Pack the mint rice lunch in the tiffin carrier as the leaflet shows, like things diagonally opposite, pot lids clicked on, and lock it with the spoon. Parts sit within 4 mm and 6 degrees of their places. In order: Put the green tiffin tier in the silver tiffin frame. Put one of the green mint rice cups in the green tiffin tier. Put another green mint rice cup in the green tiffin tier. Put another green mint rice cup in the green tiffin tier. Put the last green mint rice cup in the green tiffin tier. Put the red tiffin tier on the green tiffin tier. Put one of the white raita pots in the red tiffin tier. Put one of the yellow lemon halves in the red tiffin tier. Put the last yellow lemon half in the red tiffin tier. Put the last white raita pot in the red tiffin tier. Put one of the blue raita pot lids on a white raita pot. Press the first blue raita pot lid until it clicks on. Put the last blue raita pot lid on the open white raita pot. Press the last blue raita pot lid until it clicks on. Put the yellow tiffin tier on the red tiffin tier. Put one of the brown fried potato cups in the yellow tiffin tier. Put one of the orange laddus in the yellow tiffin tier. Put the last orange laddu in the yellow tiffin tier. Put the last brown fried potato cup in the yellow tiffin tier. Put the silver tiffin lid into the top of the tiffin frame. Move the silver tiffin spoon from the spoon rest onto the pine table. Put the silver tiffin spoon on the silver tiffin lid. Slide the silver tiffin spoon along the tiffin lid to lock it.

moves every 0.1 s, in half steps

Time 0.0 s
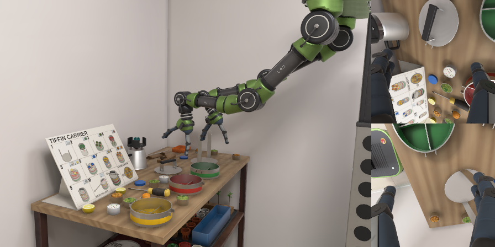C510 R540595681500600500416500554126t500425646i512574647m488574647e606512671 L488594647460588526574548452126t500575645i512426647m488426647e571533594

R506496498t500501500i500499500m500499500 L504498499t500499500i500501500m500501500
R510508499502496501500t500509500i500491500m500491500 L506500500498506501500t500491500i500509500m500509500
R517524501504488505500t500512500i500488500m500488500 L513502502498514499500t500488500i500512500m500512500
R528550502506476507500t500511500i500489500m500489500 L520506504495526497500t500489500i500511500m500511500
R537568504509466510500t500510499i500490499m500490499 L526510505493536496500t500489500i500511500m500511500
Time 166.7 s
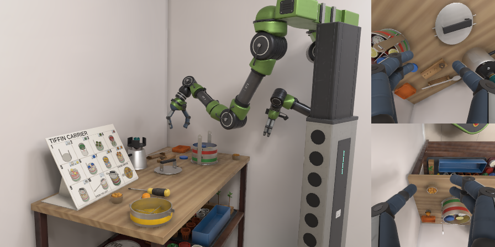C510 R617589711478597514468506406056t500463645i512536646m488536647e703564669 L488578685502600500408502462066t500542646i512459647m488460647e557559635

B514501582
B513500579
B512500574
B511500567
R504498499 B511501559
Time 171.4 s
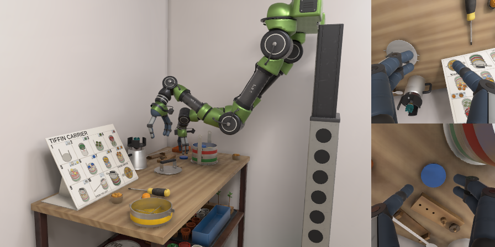C510 R497625736506600501533499406067t500457645i512542646m488542647e583551701 L469578626501600501430502429066t500542646i512459647m488460647e552560607

R502544500
R504542499
R502530500
hold
hold
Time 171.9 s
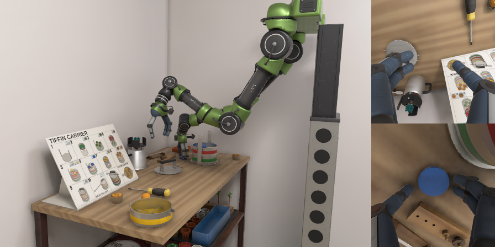C510 R497632736506600501533499406067t500457645i512542646m488542647e580549701 L469578626501600501430502429066t500542646i512459647m488460647e552560607

hold
Rt500505500i500495500m500495500
hold
Rt500505500i500495500m500495500
Rt500505500i500495500m500495500
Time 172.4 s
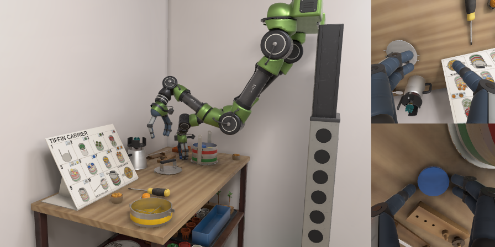C510 R497632736506600501534499406059t500462645i512537646m488540646e580549702 L469578626501600501430502429066t500542646i512459647m488460647e552560607

Rt500505500i500495500m500495500
Rt500505500i500495500m500495500
Rt500505500i500495500m500495500
Rt500505500i500495500m500495500
Rt500499500i500501500m500495500
Rt500499500m500495500
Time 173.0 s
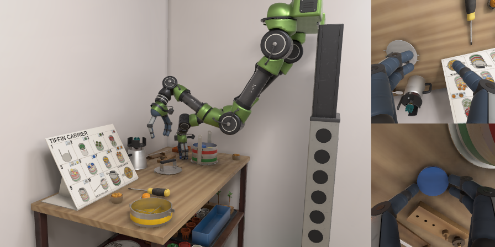C510 R497632736506600501534499406050t500467646i512533647m488534646e580549701 L469578626501600501430502429066t500542646i512459647m488460647e552560607

Rm500495500
Rm500495500
Rm500495500
Rm500495500
Rm500495500
Rm500495500
Rm500495500
Rm500495500
Rm500495500
Rm500495500
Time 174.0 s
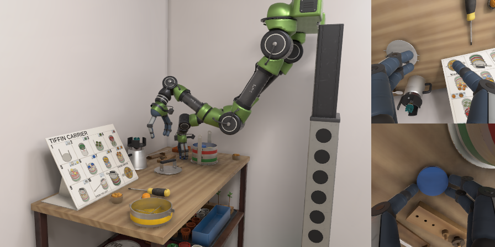C510 R497632736506600501534499406047t500466646i512534647m488526647e580549701 L469578626501600501430502429066t500542646i512459647m488460647e552560607

Rm500495500
Rt500502500i500498500m500499500
Rt500507499i500495500m500496499
Rt500510498i500493499m500493498
Rt500510498i500493499m500492498
Rt500510498i500492498m500491498
Ri500491498
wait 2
R504496501
R504492501
R504484501
